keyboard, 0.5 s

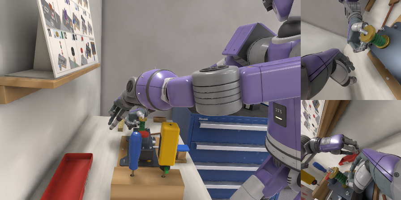R -31 321 736, 30 21 -93, -95 0 -30, 0, tips 18 35 106, 19 55 108, 7 44 68, -10 41 61. L -127 305 696, -49 87 -8, 17 0 -99, 20, tips 15 -29 125, 24 -64 126, 6 -64 125, -10 -40 66. Base. Camera 403, 2 26 96, 100 -9 0

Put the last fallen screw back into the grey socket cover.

R> a2 f5 L> x1
